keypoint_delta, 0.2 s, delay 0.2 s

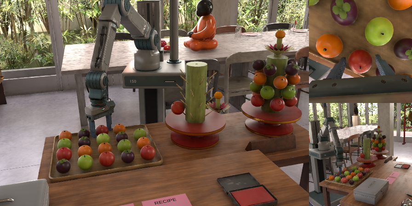R -236 558 1112, -1 100 0, -67 0 -75, 71. Base. Camera 590, -1 37 93, 100 2 0

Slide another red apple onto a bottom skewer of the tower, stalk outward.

R500500500485500483515500517 B500500500
